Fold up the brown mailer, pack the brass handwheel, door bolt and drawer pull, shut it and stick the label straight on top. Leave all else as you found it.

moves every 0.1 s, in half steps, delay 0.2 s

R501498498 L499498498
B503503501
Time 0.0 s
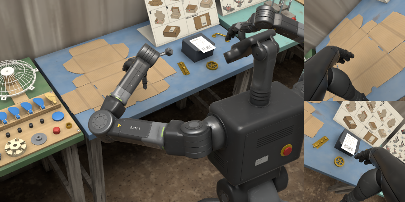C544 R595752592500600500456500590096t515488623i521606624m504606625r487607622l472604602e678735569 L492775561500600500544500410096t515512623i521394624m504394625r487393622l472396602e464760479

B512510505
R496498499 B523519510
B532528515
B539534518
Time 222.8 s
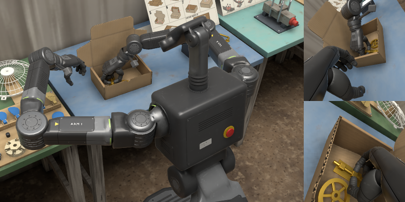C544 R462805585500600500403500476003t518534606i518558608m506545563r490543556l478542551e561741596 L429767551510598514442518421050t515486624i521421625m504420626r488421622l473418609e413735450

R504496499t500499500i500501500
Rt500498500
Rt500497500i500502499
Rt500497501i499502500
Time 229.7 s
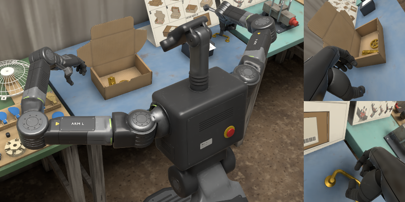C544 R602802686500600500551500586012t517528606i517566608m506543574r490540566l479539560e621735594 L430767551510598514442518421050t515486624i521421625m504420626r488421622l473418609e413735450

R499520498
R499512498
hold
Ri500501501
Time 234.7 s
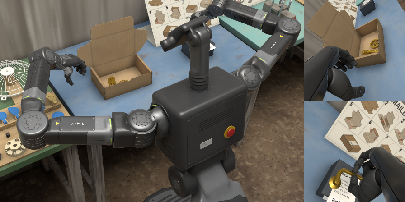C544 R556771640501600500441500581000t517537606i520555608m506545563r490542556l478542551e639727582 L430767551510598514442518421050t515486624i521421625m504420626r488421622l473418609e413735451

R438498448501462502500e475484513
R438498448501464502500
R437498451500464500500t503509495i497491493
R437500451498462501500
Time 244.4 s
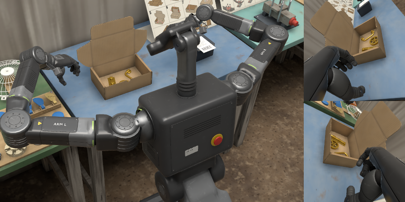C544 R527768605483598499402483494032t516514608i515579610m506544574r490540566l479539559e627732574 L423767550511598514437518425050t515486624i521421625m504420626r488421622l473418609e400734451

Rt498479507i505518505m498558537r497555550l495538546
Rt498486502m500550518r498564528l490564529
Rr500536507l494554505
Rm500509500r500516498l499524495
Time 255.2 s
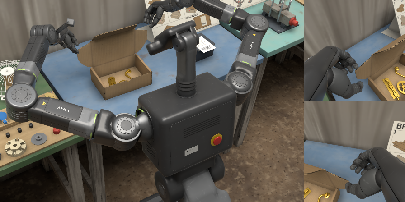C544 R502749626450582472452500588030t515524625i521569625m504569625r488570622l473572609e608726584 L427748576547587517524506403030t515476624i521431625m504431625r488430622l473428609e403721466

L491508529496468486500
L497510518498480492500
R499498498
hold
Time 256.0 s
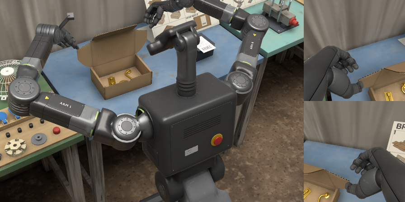C544 R502749626450582472452500588029t515525625i521569625m504569626r488569622l473572609e608726584 L425749583550582527548500412029t515476624i521432625m504431625r488431622l473428609e404718470

R478536481t500501499i500498500m500499499l500496500e489506505 L524536510502500499500t500496500i500504500r500504500l500504500
R478536481502502501500t500506498i500498499m500498499l500498500e492500502 L524538510t500499500i500501500m500501500
R477534484t500501500i500499500m500499500e487506506 L525536510t501491498i500505499m500503499
R479532483t500503500i500499500e487510506 L523532508502498501500t500499500i500501500m500501500e502502514
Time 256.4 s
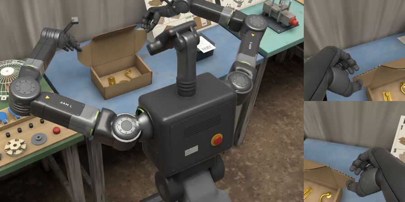C544 R498756624450582472452500588020t515530624i521565625m504565625r488564622l473566609e607727584 L428755585550582528548500412020t515471624i521436625m504436625r488436622l472434609e404719471

R489524489t501508497i500495499m500498499 L514524505t500494498i500504499m500502499
Rt501516495i499491498m500496499 L507502502t499503501i500498500m500499500
Rt499496501i500500501m500500501
Rt499492503i500503501m500500501r500497500l500497500 Lt500502502i500500501m500501501r500503500l500502500
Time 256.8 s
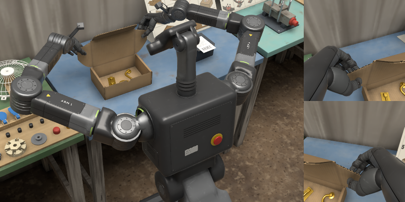C544 R495761622449582474453499588009t516537622i521561624m504562624r488564622l473566609e605728585 L432761587550582529549501413012t516466623i521439625m504438625r488436622l472434609e405720473

R500498500t499490503i500504501m500496501r500495500l500495500 Lt500497501i500503501m500504501r500505500l500505500
Rr500495500l500495500 Lt500495500i500504500r500505500
Rm500495499r500495500l500495500 Lt500494500i500506500m500505500r500505500l500504500
Rm500494499r500495500l500495500 Lt500494500i500506500m500506500r500505500l500504500
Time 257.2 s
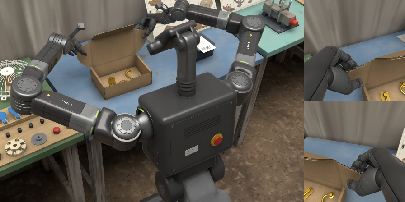C544 R495761622449582474453499588014t515532624i521562625m504560626r488561622l473562609e605728585 L432761587550582529549501413013t515467625i521439626m504440626r488440622l472438609e405720474

Rr500495500l500495500 Lt500495500i500505500m500506500r500505500l500504500
Rm500496500r500495500l500495500 Lt500494500i500506500m500506500r500505500l500505500
Rt501505499i500499500m499500500r500499500l500499500 Lt500494498i500503499m500501499r500506500l500507500
Rt502515495i500494498m500498498 Lt502484493i500507496m500503497r500502499
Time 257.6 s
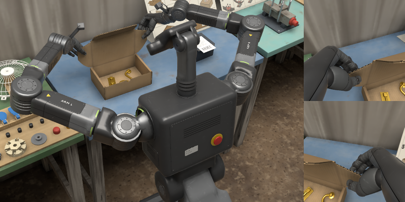C544 R495761622449582474453499588012t515531624i521563625m504554625r488554622l473556609e605728585 L432761587550582529549501413001t515462625i521446626m504446626r488446622l472443609e405720474

R501498498t502523492i500489496m500496497 L501498498t503475488i499511494m500505496r500504498
Rt502521491i500489496m501494497r500499500 Lt503474488i499512493r500505498
Rt501516494m501492496r501495498 Li499515493m501507497r501504498l500501500
R501498498500504500500m500491496l500499500 L501496498500498500500
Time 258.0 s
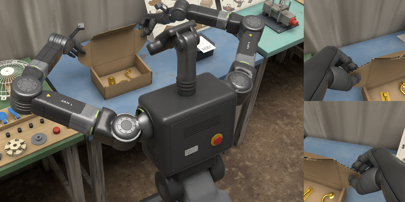C544 R495762622449582474452499588000t516542622i521556623m504554625r488554622l473556609e605728585 L432761587550582529548501413000t515459624i521446625m504447625r487448622l472449609e405720474

R503500495501514498500m500490496r500495498 L501498496500486500500
R505502495501528498500t501516493i499493498r500496498l500498500 L504502493499470502500t502476489
R506504492501536498500 L508502490497462503500
R506504490499538496500 L508502490497460503500
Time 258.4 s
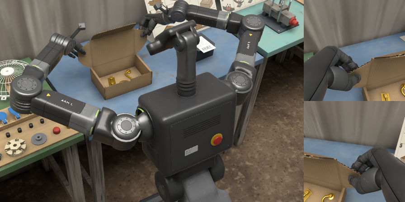C544 R495761621448583479461499592000t516541622i521555623m504553625r487553622l473554609e606727585 L432762587546582533557501418000t516459624i522446625m505447625r488448622l472450609e405717473

R505502488499540496500 L508502492496460501500
R505502488501540496500e480482503 L508500492498462501500e511478518
R505502486501540496500e474478503 L509500489498462501500
R504502484499540496500 L511502489496460501500
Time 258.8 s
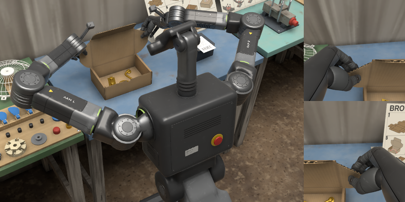C544 R495761620445583493484499599000t516541622i520554623m504553625r487554622l473554609e604725585 L433762585535584542575501434000t516459624i522447625m505447625r488447622l472450609e407714474

R504504484499540496500 L513502488496460501500
R503502482498540494500 L516502489496460501500i498513495m500506497
R501502481496540495500t501518493i500496499m500490495r501494497 L518502489496460499500e527478545
R499502482496540495500 L518502491494460500500e532474547
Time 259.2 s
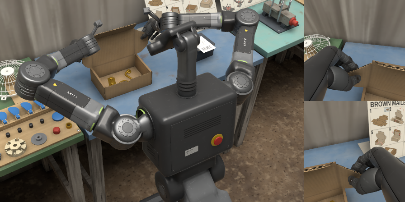C544 R495761617447584508512498599000t516540622i520553623m504554625r487555622l473554609e598721586 L435762584522584549590502457000t516460624i522448625m505447625r488446622l472450609e410710480

R499502480497536497500 L519502493494464500500e531478545
R497502480499530496500 L519502495496470499500
R495502481499520496500 L520502497498480499500m500507497r501508496
R493502483497512497500 L520502497498490499500
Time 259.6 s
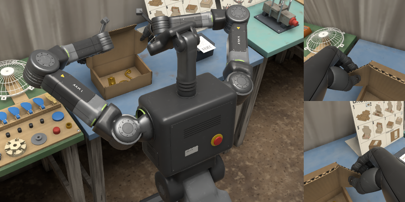C544 R495761614452585520537499593000t515540623i520553623m503554625r487555622l473554609e588718587 L438762582508586551598501482000t515459624i521447626m504446625r488445623l472450609e416705488

R491502484 L520502499
R489502484t501513495i500496498m502492496r500497499 L523500500t502482493i500511496m501505498r500504498
R496500478498496499500t500504499i500498499m501497499r500500501 L523498494498504499500t500494498i500504498m500501499r500499500
R501496475498492499500t500499500i500499500m500501500r500503501l500501500e503490497 L525494487498508499500t499501500i500501499m500499500r500497501l500499500
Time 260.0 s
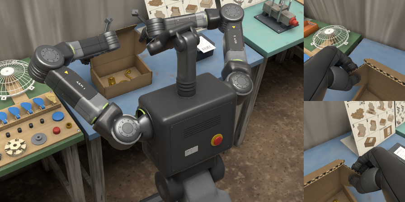C544 R494761611455586524544499590000t516542622i520556624m503553625r488552621l473554609e582717587 L441762582504586551599502490000t516459624i521445626m504447625r488450621l472450609e419704493

R499494475t499498500i500499500m499502500r500504500l500502500 L523494487497508497500t499502500i499501499m500498500r500495502l500498500
R496496476496496499500t499498500i500500499r500504500l500503500 L525494493t499503500i499502499m500498500r500496501l500497500
R490498480495498497500t499497500i500499499m499503500r500503500l500503500 L522496498495502497500t499503500i500502499m500497500r500496500l500497500
R489500482495498497500t500496500i500500499m500504500r500504500l500504500 L521498502495502497500t500506500i500498499m500495500r500493500l500494500
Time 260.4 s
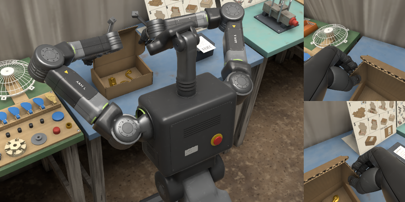C544 R494761607455587521541500591003t515540623i520560625m503555626r488555621l473555609e582715586 L445761580506586550599501487003t516461624i520440627m504444626r488445622l472448609e419703493

R491500482m500503500 L521500501497502497500t500506500i500497498m500494500r500493500l500490500
R493502481i500497498 L522502496i500499498
R494502485i500495498 L518500497t500503501i501502498l500494500
Ri500494498 Lt500502500i501505498
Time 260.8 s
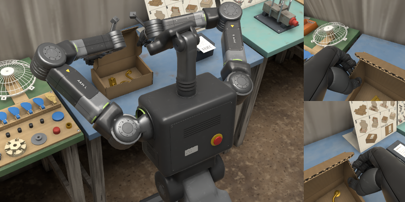C544 R492761604455587519541501591011t515536623i520564625m503559626r488559621l473559609e580715586 L448762579507588548599499487016t515467624i520433626m504438625r488438622l473438609e421702494

Ri500493498 L507498502t500501500i501507498
R499500496 L504498501i501508498
R507498504i500492498 L493496498i500508498
R514496513 L480494495i500508499e491498484
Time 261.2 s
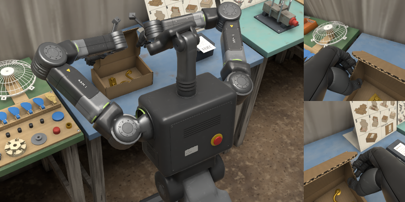C544 R492762604455587519541501591011t515535623i520563624m503559626r488559621l473559609e579715586 L449762579507588548599499487018t515469624i521434625m504438626r488437622l473436609e421703495

R516496521i500493498 L474492497
R517492522t500497500i500499499m500506499r500506500l500505500 L472488497t500504500i500501500m500496500r500496500l500496500
R523472516t500490501i500509501m500512500r500510500l500511500 L474472488t500510500i500493500m500490500r500490500l500490500
R530448510t500484502i500518502m501513500r500515500l500517500e532476489 L478450479t500513500i500485500m500487500r500490500l500487500
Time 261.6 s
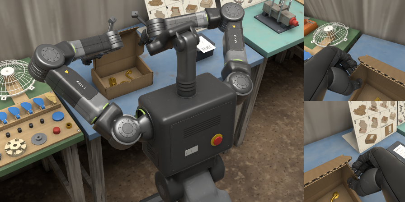C544 R494761607455588519541501591008t515535623i520558623m503559626r488560621l473560609e582716586 L445761579508588548599499486015t515469624i521439625m504438626r488437622l473435609e420702492

R535436505t500486501i501518501m501511500l500514500 L480438472i500486500r500491500l500490500
R535440505500498500500i501510501r500507500 L478440473500502500500
R530460512499486502500i501502501 L472460481502514499500i500498501
R527478522500472506500 L468476488505528496500e468516436
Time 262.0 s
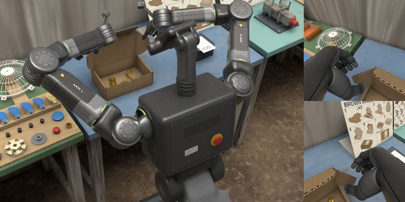C544 R501750609455587518540501592042t515519624i521577625m503575625r488576621l473578609e591711584 L439750574508587548599499485043t515482624i521424625m504424626r488424622l473421609e416700483

R528486526500464508500i500499500 L464486489507536496500
R530486525500464508500 L463486487507538496500
R529488523500464508500 L465490487507538496500
R528490526501464510500 L463490487507536496500
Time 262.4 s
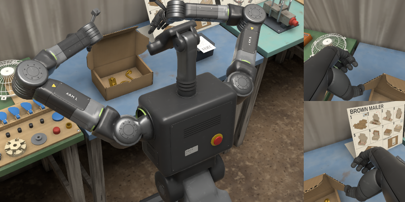C544 R506746614449586509521503598044t515518624i521576626m504576625r488577621l473579609e602714583 L433746573520586548594497466044t515483624i521424626m504424626r488424622l473421609e411703473

R526494528500464508500 L462494490507536496500
R524498529500464508500 L463496494509536495500
R522502529502462508500 L464502495509536495500
R521506530503462510500 L464508497508536498500
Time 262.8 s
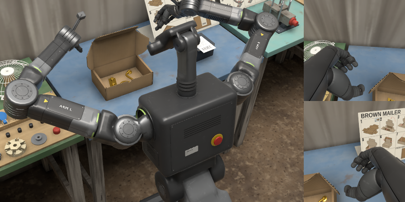C544 R512745619444582494495503600044t515518624i521576625m504576625r488577621l473579609e615721580 L426745571535582544581497442044t515483624i521424626m504424626r488424622l473421609e405712461

R512514530501464510500 L470516504508536498500e493526489
R502524529500464508500e497520505 L477524513507536496500
R490530524500464508500e486520510 L485528521507538496500
R478530517502464508500e477524515 L495530526510538497500
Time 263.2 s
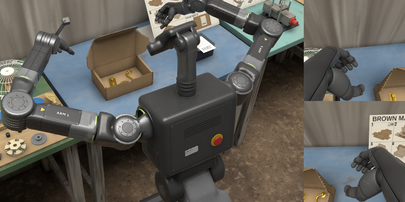C544 R515747624442579479468502595044t515518624i521576625m504576625r488577621l473579609e621728578 L419747571548579538563498423044t515483624i521424626m504424626r488424622l473421609e403719455

R469530508503464510500e466526520 L506530529510536497500
R466528503501464510500 L513528532508536498500
R463524500500464508500 L520524534507536496500
R460522497502464508500 L524522535509536495500
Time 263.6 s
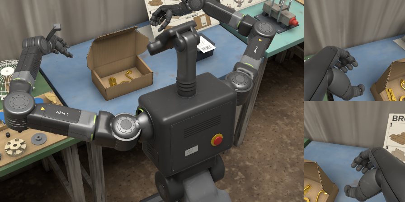C544 R510754628445575464444498583044t515518624i521576625m504576625r488577621l473579609e616732581 L419754577560575528540501408044t515483624i521424626m504424626r488424622l473421609e401725461

R457518493502462508500 L526518534510536497500
R459514493500466508500 L527514530508534498500
R473506493500478506500 L519508518505522496500
L510502506
